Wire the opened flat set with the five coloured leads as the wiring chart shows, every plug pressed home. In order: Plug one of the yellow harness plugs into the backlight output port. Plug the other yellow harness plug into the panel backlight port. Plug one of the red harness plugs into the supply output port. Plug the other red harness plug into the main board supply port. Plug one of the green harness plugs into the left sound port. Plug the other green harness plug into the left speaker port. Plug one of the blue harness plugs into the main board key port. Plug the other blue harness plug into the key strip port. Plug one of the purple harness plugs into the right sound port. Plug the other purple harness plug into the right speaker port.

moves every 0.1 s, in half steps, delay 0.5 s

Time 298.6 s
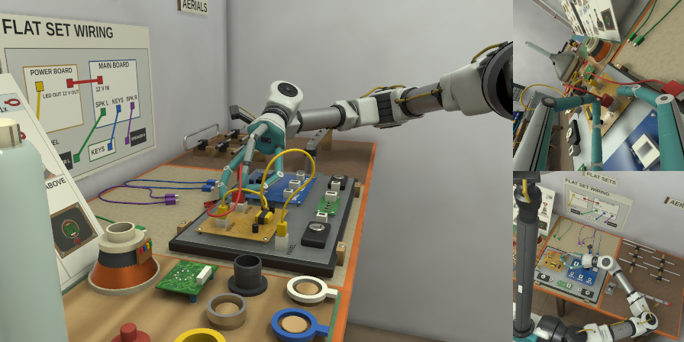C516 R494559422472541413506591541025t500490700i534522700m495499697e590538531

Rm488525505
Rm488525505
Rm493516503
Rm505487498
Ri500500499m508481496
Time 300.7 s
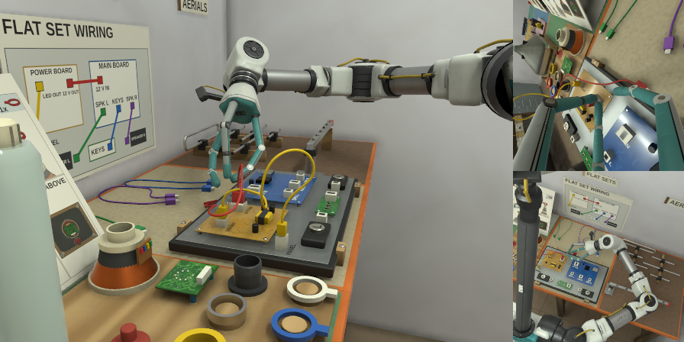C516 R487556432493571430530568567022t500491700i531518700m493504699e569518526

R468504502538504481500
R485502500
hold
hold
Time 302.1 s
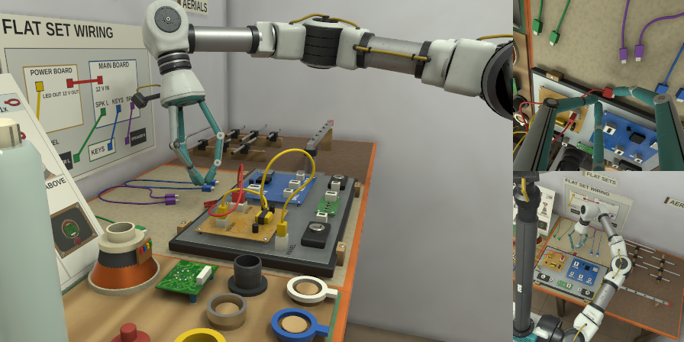C516 R474560438524595478549508587020t500493700i531518700m494503700e538496493

hold
R505506503505492505500
R513516507508484510500
R516522512511476515500
R517526515510476517500
R516532512509482515500
R511538507
R507538504
R504530499500498500500
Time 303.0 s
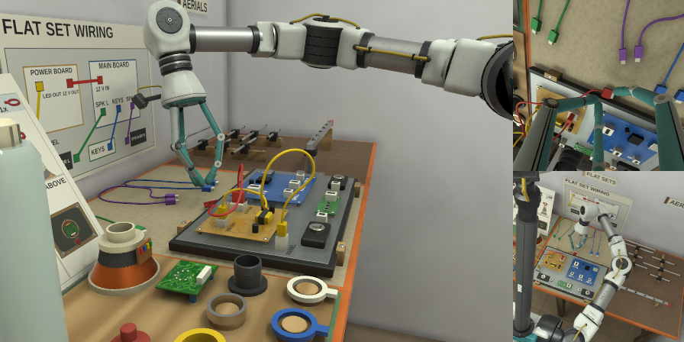C516 R475561439523595480546507589020t500493700i531518700m494503700e538496494

R502520499
R500512500
R494508500t500501499
R489506503
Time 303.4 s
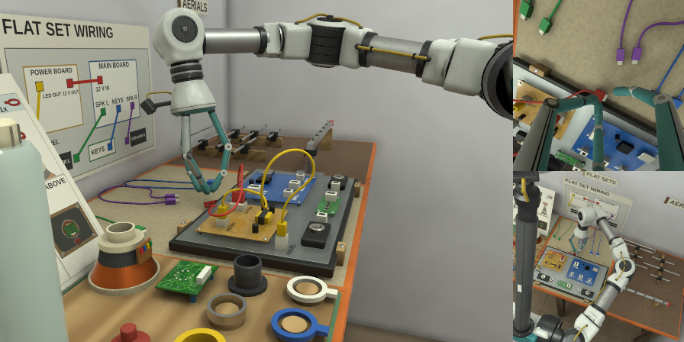C516 R477566441517598487535506593020t500493700i531518700m494503700e541496498

R483504504m501500500
R480502505m502500500
R478502505m503500500
R480500505m504500500
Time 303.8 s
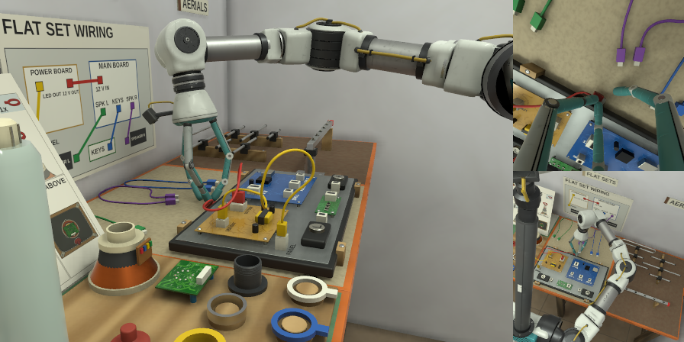C516 R477570441517598487534506594020t500493700i531518700m494503700e541498498

R487494503t500500501
R494486499m501499500
R502472492m499499500
R508466485
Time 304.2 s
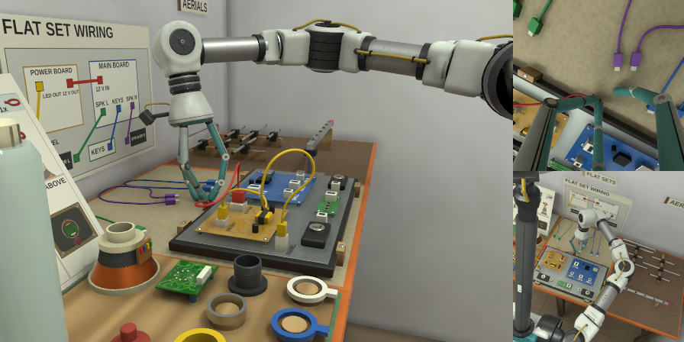C516 R475570442517598487534506594020t500494699i531518700m494503699e540499497

R508470485
hold
hold
hold
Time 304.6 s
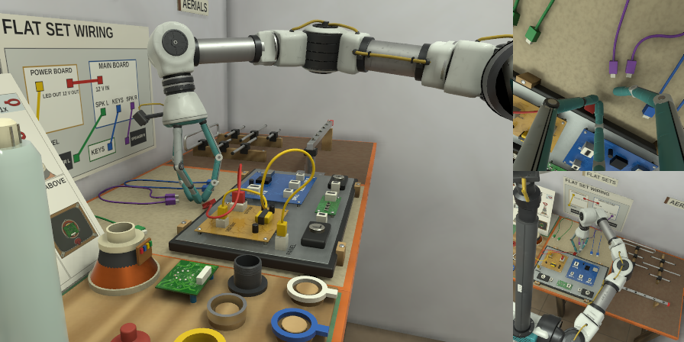C516 R472570443517598487535506594019t500493700i531518700m496504700e539499495

hold
hold
hold
hold
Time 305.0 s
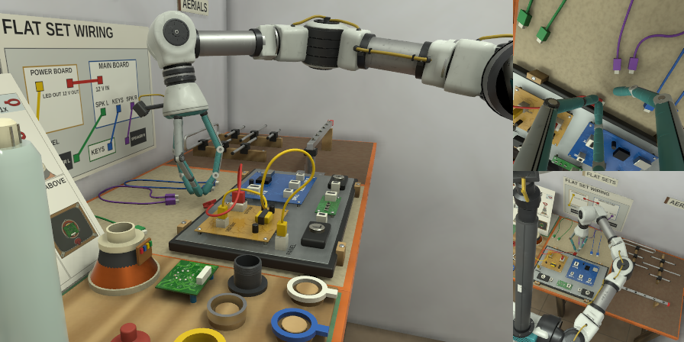C516 R473566442517598487535506594020t500493700i531518700m494504700e539497495

hold
hold
hold
hold
